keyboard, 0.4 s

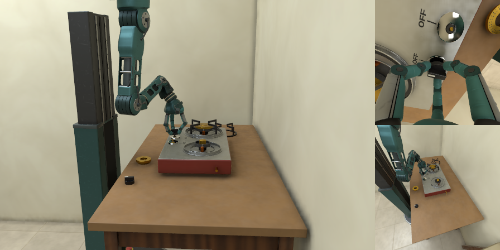R -69 416 1531, 0 100 0, -96 0 28, 30, tips 0 -24 151, 19 11 152, -21 12 152. Base. Camera 527, 0 24 97, 100 1 0

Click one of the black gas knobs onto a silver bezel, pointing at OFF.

> a1 f8 x15 thumb 0 5 -4 index -7 -4 -6 middle 6 -4 -6
